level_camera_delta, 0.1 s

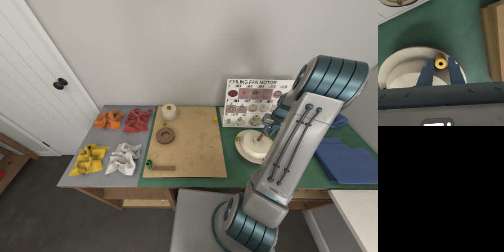R 443 629 476, 0 100 0, 95 0 -31, 25. Base. Camera 717, 0 77 64, 100 0 0

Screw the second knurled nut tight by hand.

R500500500500501500475 B500500500
